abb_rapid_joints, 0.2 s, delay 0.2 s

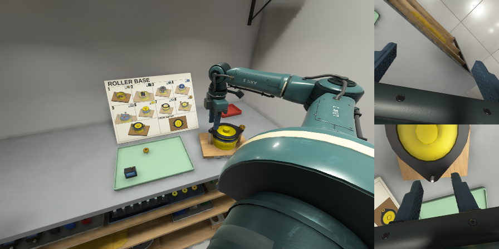R joints 46 94 -45 99 -87 91 131, 354 -526 138, 0 1 -100, -82 58 1, 42. L joints 104 25 -70 89 -77 115 -111, 442 98 324, 0 0 -100, 0 100 0, 110. Torso joints 349. Base. Head -48 35. Camera 88 -65 495, 55 -61 -57, -74 -67 0
T_ROB_R: MoveAbsJ [46.2,93.9,-44.7,98.8,-86.6,91.2,131.2], vmax, fine, tool0;
T_ROB_R: g_MoveTo 41.9;
T_ROB_L: MoveAbsJ [103.8,25.2,-70.4,89.1,-76.5,115.1,-110.8], vmax, fine, tool0;
T_ROB_L: g_MoveTo 110.0;
Set_torso [349.4];
Set_base [0.0,0.0,0.0];
Set_head [-47.9,34.9];

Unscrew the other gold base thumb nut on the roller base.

T_ROB_R: MoveAbsJ [43.7,108.0,-52.5,94.5,-77.3,82.1,155.7], vmax, fine, tool0;
Set_base [-0.1,0.0,0.0];
